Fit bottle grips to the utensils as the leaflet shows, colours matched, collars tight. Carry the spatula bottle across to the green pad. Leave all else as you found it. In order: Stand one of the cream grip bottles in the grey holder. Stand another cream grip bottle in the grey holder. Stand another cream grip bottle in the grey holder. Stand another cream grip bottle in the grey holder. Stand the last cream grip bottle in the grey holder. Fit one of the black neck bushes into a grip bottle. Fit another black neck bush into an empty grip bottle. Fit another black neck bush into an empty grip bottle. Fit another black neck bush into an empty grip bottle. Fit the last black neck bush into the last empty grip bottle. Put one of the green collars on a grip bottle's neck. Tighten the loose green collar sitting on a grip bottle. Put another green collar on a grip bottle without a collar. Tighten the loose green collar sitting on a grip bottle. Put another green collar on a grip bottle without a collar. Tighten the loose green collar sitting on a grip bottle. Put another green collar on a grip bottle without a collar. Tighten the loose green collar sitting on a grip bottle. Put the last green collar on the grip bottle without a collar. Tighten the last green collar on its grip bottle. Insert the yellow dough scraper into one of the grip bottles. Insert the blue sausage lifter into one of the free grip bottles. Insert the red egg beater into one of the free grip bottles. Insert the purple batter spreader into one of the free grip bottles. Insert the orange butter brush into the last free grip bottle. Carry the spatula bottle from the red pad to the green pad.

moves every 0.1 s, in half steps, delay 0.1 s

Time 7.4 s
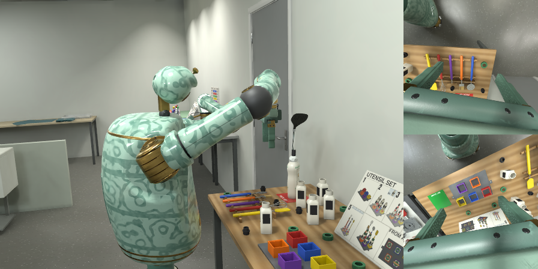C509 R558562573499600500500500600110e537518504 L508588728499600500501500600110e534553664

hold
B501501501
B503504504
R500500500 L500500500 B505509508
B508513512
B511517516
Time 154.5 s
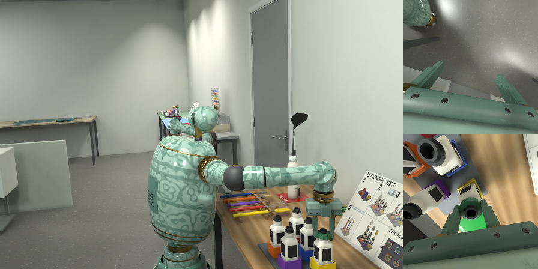C509 R599638544500600500599500486042e527586556 L456634855499600500467500594110e511595812

R500500500500594500500
R500500500500614500500e499512498
R498500501500614500500
R498500501502614499500
R497500499503614501500e499512498
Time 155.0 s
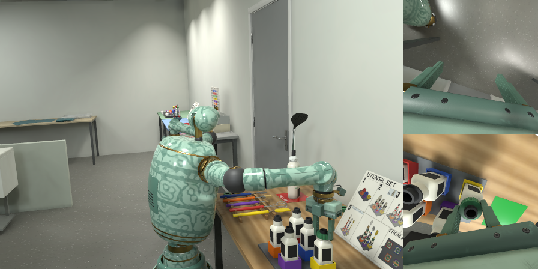C509 R598639544501600499540499408042e527588556 L456634855499600500467500594110e511595812

R500500500503614501500
R500500500503614501500
R499500503502614499500
R499500503502614499500e499512498
R498500501503614501500
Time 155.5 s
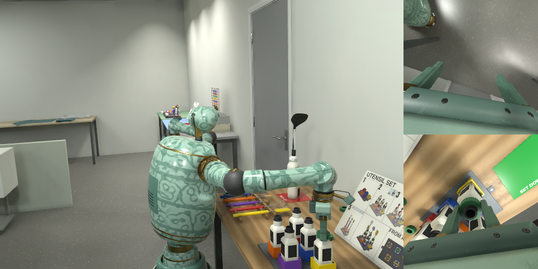C509 R598639544500600499441500420041e527591555 L456634855499600500467500594110e511595812

R501500502503614501500
R501500502503614501500e500512500
R500500500502612499500
R500500500502596499500
R500500500502578499500
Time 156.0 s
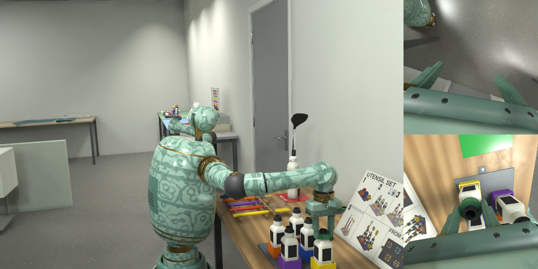C509 R598639544499600500400499495041e528593555 L456634855499600500467500594110e511595812

R500500500502570499500
R500500500501568497500e499512498
R500500500499566498500
R500500500500566500500
R500500500500568500500
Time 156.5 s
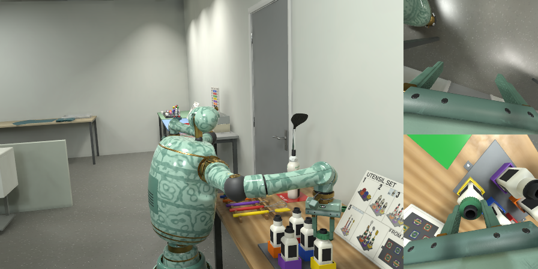C509 R598639544500600500415500552041e528595555 L456634855499600500467500594110e511595812

R500500500500500500500
hold
hold
hold
hold
R499498498500498500521
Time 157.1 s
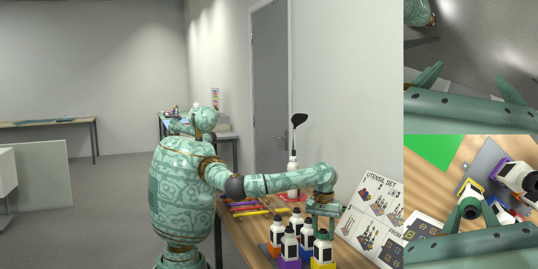C509 R598639544500600500415500553042e528594555 L456634855499600500467500594110e511595812

hold
hold
hold
hold
R501486502
R502466503
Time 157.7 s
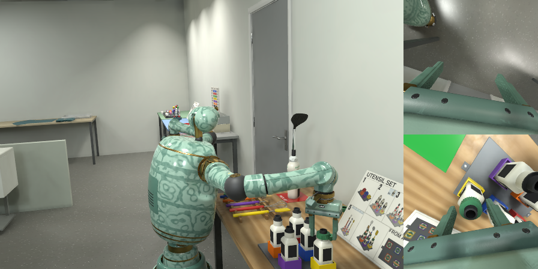C509 R599637544500600500415500552063e528594555 L456634855499600500467500594110e511595812

R515454515500496500500
R534454529500488500500
R553462546500480500500
R562472562500470500500
R561480576500464500500
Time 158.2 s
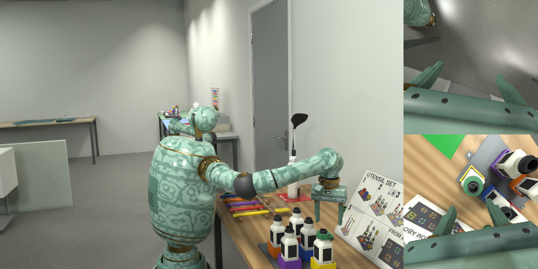C509 R610627555500600500407500537063e540596558 L456634855499600500467500594110e511595812

R553486583500462500500
R544488587499462498500
R536490592499462498500
R525500594500462500500e532492516
R517512596500462500500e524490514
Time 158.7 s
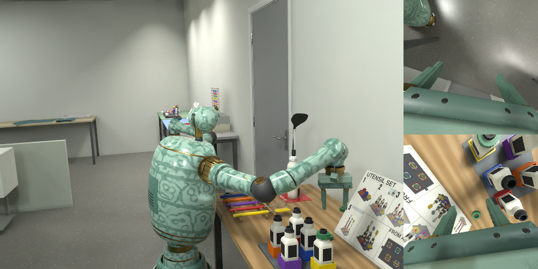C509 R619625577500600500400500506063e554600565 L456634855499600500467500594110e511595812

R511524593500462500500e518494511
R506540588500462500500
R504554580502462499500
R503568571502462499500
R505576559503464501500
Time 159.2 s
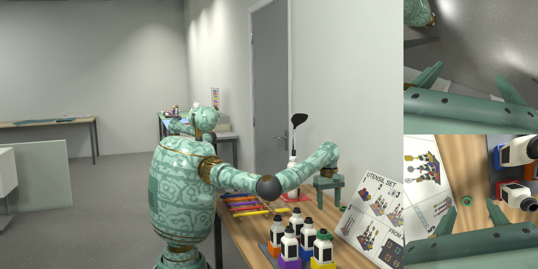C509 R621637599500600499404500472063e559602568 L456634855499600500467500594110e511595812

R508584551503464501500
R510588538502462499500
R512592530502462499500
R512578518502470499500
R510560510500478500500
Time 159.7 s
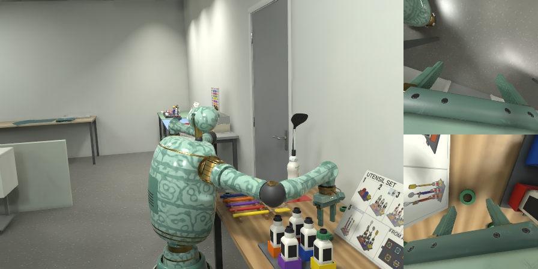C509 R624659608500600500418500443063e562609571 L456634855499600500467500594110e511595812

R505536504499486498500
hold
hold
hold
R500502500
